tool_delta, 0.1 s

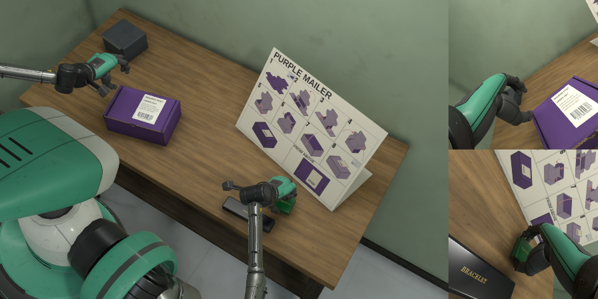R 166 1286 646, 28 95 -13, 45 -1 89, 50, tips 15 16 124, 24 81 125, 7 81 125, -10 41 58, -22 41 53. L -323 1119 986, 18 94 29, -48 34 -81, 44, tips 15 -17 125, 24 -76 125, 7 -76 126, -10 -40 66, -21 -39 59. Base. Camera 2103, 0 84 54, 100 0 0

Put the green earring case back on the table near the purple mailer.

R498500491500500500486t501516497i499492499m500492498r499501499l500501498 L500500500500500500499t500500500i500500500m500500500r500500500l500500500 B500500500
